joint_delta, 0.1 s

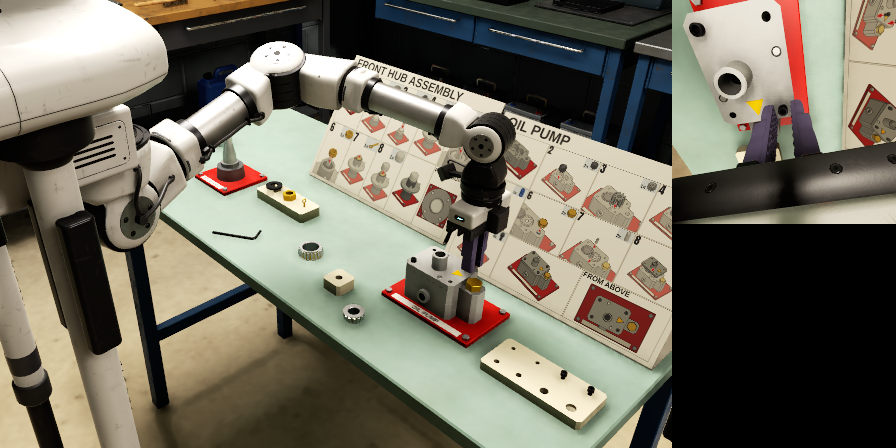R joints -10 107 99 90 73 81 -166, 700 -313 97, 0 0 -100, 100 -1 0, 16. Torso joints 632. Base. Camera -131 -783 717, 62 59 -51, 69 -72 1

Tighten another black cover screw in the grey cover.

R500500500500500500501484 B500500500
